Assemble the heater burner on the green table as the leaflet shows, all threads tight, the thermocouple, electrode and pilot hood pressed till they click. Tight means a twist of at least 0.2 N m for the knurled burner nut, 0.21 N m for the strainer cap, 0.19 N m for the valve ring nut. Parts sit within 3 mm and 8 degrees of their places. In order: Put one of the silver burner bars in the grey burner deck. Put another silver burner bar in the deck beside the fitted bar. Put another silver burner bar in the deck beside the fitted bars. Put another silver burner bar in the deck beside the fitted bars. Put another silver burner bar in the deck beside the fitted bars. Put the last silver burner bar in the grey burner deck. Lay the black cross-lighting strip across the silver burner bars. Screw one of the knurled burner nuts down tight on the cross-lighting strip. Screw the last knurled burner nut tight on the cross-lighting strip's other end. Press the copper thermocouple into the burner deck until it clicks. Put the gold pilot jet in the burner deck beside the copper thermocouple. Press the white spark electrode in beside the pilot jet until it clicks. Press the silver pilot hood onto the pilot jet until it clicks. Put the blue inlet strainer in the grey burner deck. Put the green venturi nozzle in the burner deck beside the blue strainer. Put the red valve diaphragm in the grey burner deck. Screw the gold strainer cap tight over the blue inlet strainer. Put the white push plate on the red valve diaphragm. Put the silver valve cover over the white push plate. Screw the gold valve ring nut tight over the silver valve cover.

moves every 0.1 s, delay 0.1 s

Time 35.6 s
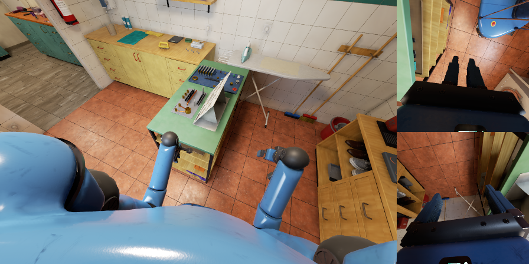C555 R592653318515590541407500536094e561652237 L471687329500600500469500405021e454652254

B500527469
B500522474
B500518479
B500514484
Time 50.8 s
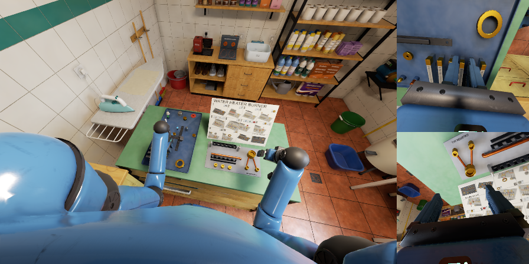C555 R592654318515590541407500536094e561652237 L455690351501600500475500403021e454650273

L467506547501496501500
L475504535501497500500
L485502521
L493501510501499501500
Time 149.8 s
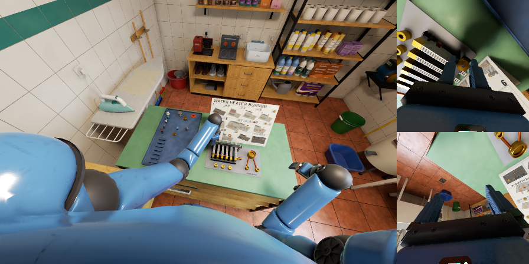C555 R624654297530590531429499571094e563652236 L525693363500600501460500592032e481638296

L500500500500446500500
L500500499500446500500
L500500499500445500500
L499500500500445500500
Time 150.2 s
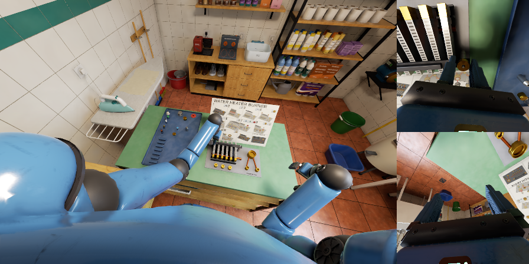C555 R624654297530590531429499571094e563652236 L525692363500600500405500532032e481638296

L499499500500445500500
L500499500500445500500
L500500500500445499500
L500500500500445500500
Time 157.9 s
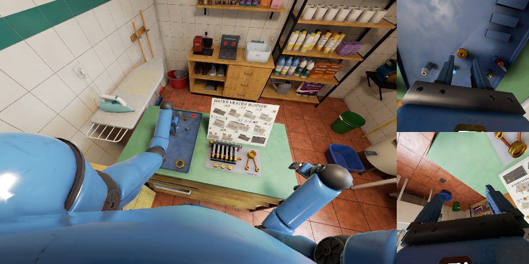C555 R624654297530590531429499571094e563652236 L456696389500600500402500518038e455635309

hold
L501505499
L501511498
L501517497
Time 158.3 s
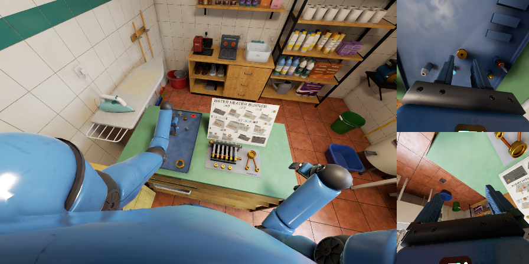C555 R624654297530590531429499571094e563652236 L456697389500600500402500518038e455635309

L501521498
L501521499
L500517500
L500511500500500500500
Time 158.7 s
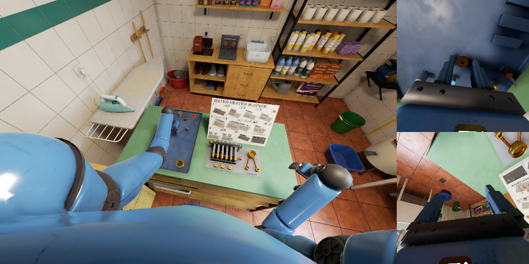C555 R624654297530590531429499571094e563652236 L457706388500600500402500518038e455635309

L500505500
L500502500
hold
hold
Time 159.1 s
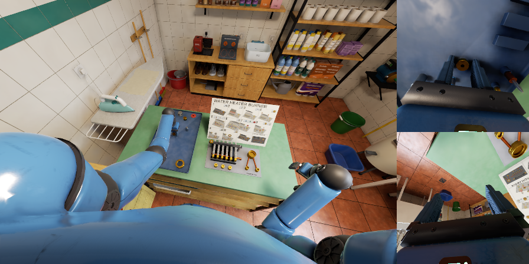C555 R624654297530590531429499571094e563652236 L457709389500600500402500518038e455634310

hold
L500500500500500500462
hold
L500499500
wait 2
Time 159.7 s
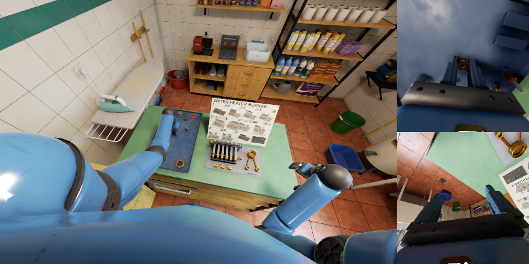C555 R624654297530590531429499571094e563652236 L457708389500600500402500518025e455634310

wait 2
L500499500
L501494499500499500500
L502486498500496500500
L505474494500488500500
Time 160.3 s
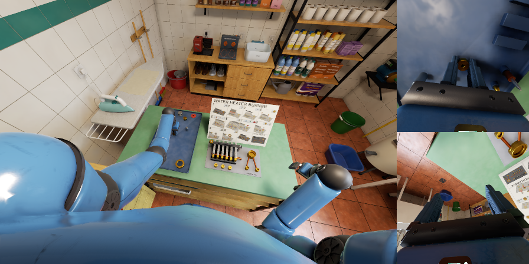C555 R624654297530590531429500571094e563652236 L457707388500600500401500516024e455634310

L510459489500477500500
L514455484500467500500
L517462481499459500500
L518475479499456500500
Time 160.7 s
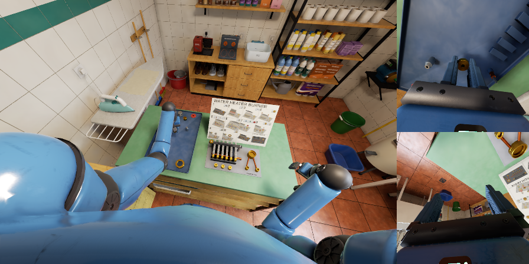C555 R624654297530590531429500571094e563652236 L462690383500600501403500477024e456638304

L518489479499455500500
L519497480499455500500
L519500480500455500500
L519500479500455500500
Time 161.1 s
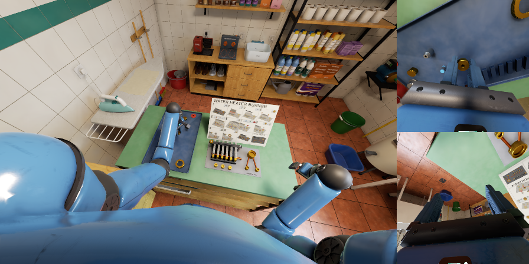C555 R624654297530590531429500571094e563652236 L470685374499600500439500421024e459642297

L518500479500455499500
L518500479500455500500
L519500479500455500500
L519499480500455500500
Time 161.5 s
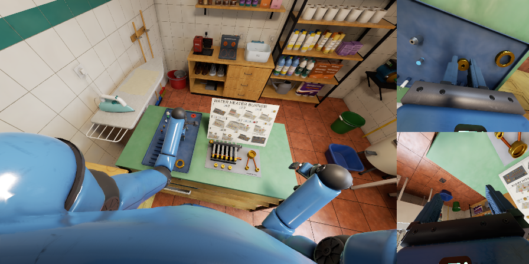C555 R624654297530590531429500571094e563652236 L477686366500600500494500400024e461645290

L518500480500456500500
L516500482500460500500
L513500486500468499500
L509499490500478499500
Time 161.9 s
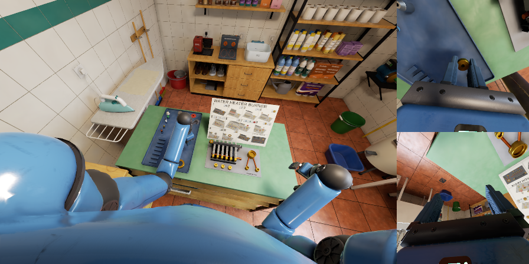C555 R624654297530590531429500571094e563652236 L485686358499600500556500417024e462647284

L504500494500488500500
L502500498500495500500
hold
hold
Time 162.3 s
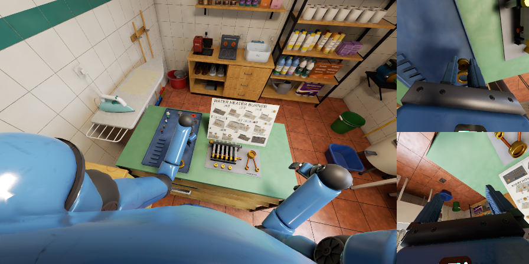C555 R624654297530590531429499571094e563652236 L488686355500600500573500432024e463648282

hold
B499500497
B498502488
B496506475
B493509463
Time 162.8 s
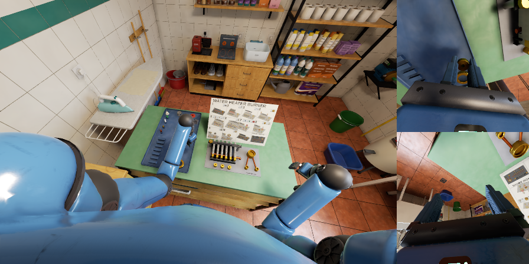C555 R624654297530590531429500571094e563652235 L488686355500600500573500431024e463648281

L499499499500499500500 B491512452
B490514442
L499499499500500500500 B489516435
B487517429
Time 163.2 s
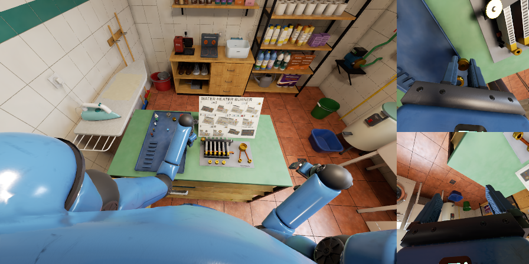C555 R624654297530590531429499571094e563652236 L488686355500600500573500432024e463648282

B487518426
B487518425
B488518426
B488517431
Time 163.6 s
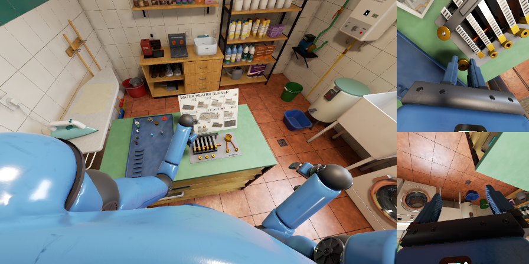C555 R624654297530590531429499571094e563652236 L488686355500600500573500432024e462648282

B489516437
B490514444
B492511454
B494507466
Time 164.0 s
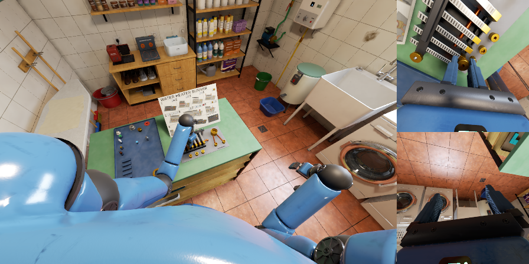C555 R624654297530590531429499571094e563652236 L488686355500600500573500432024e463648282

B496505479
B499502491
hold
hold
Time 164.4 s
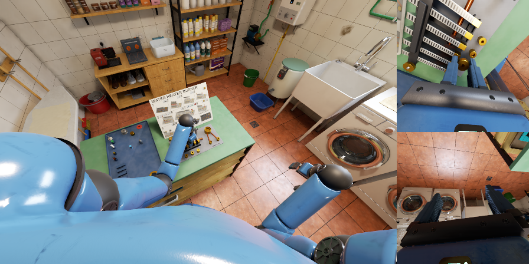C555 R624654297530590531429499571094e563652236 L488686355500600500573500432024e463648282

hold
hold
hold
L501499503500499500500
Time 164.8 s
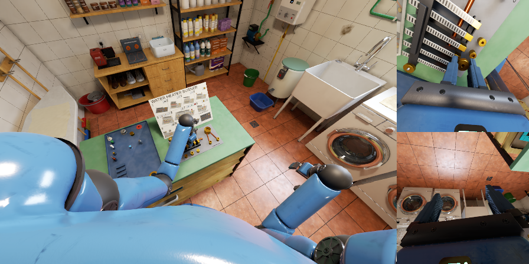C555 R624654297530590531429500571094e563652235 L488686355500600500573500432024e463648281

L503500510500498500500
L507500525500495500500
L511500540500492500500
L514499551500490500500
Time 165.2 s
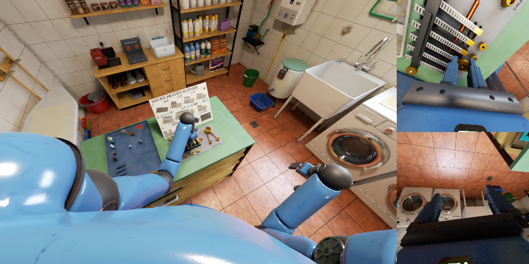C555 R624654297530590531429499571094e563652236 L489686360500600500576500435024e464646287

L515499555501489500500
L513499548501490500500
L510499537501492500500
L506499523501495500500
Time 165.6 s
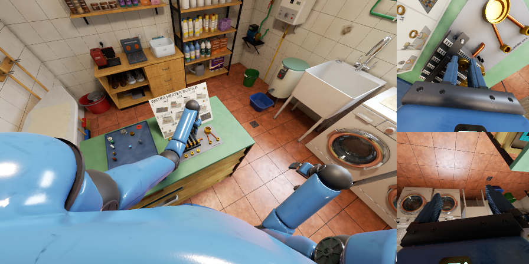C555 R624654297530590531429500571094e563652235 L495686382500600499585500447024e470634306

L503499511
L501499503501499499500
hold
L500500499500500500500
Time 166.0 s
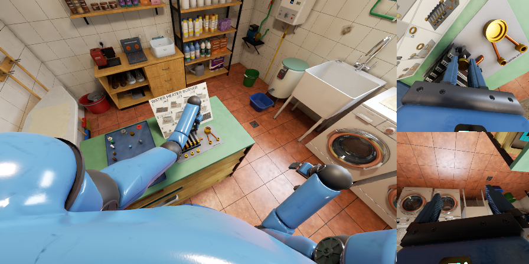C555 R624654297530590531429499571094e563652236 L497686389500600500587500451024e472629313

L500500500
hold
hold
hold
